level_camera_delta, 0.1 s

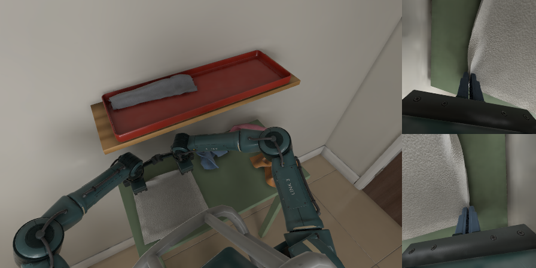R -90 812 538, -9 98 19, -44 -21 87, 3. L -249 813 458, -10 98 19, 43 21 -88, 4. Base. Camera 836, -1 75 67, 100 1 0

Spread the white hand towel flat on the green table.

R500500500499500499521 L500499500500500500520 B500500500
